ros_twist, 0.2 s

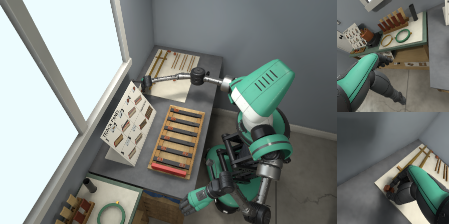R 693 -496 829, 16 -2 -99, -7 -100 1, 5, tips 14 32 125, 16 59 126, 7 43 74, -10 41 66, -22 39 59. L 515 386 1026, 1 -1 -100, -99 -17 -1, 96, tips 15 12 123, 21 -106 124, 4 -106 125, -13 -107 122, -28 -104 102. Base. Camera 662 647 2046, -8 -60 -80, -99 14 0

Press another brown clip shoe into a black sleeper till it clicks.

right_twist: {linear: {x: 0.000, y: -0.001, z: 0.002}, angular: {x: 0.00, y: 0.00, z: 0.00}}
right_gripper: {position: 0.000}
right_thumb: {thumb_x: 0.006, thumb_y: 0.045, thumb_z: -0.014}
right_index: {index_x: 0.006, index_y: -0.026, index_z: -0.014}
right_middle: {middle_x: 0.000, middle_y: 0.003, middle_z: -0.009}
right_ring: {ring_x: 0.000, ring_y: 0.000, ring_z: -0.011}
right_little: {little_x: 0.004, little_y: 0.000, little_z: -0.007}
left_twist: {linear: {x: 0.000, y: 0.000, z: 0.000}, angular: {x: 0.00, y: 0.00, z: 0.00}}
left_gripper: {position: 0.096}
left_thumb: {thumb_x: 0.000, thumb_y: 0.000, thumb_z: 0.000}
left_index: {index_x: 0.000, index_y: 0.000, index_z: 0.000}
left_middle: {middle_x: 0.000, middle_y: 0.000, middle_z: 0.000}
left_ring: {ring_x: 0.000, ring_y: 0.000, ring_z: 0.000}
left_little: {little_x: 0.000, little_y: 0.000, little_z: 0.000}
cmd_vel: {linear: {x: 0.000, y: 0.000}, angular: {z: 0.00}}
